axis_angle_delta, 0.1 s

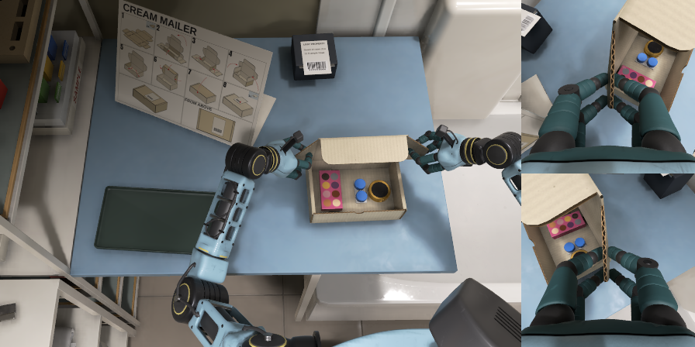R 592 -135 1006, 34 61 -72, 90 -44 6, 0, tips 18 -8 130, 19 5 131, -19 6 131, -19 -7 130. L 581 147 1005, 39 -58 -71, -86 -51 -5, 0, tips 18 8 130, 19 -5 131, -19 -6 131, -19 8 130. Base. Camera 12 248 2159, 41 0 -91, -1 -100 0

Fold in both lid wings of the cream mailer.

right position: -0.8 1.0 0.0; rotation: 0.34 -0.12 -0.93 11.8; gripper: 0.0; thumb: 0.0 1.1 -0.5; index: 0.0 -1.7 -0.9; middle: 0.0 -2.0 -1.0; ring: 0.0 1.6 -0.8
left position: -0.8 -1.0 0.0; rotation: -0.30 -0.17 0.94 11.7; thumb: 0.0 -1.2 -0.6; index: 0.0 1.9 -1.0; middle: 0.0 1.9 -1.0; ring: 0.0 -1.6 -0.8
base: 0.0 0.0 0.0
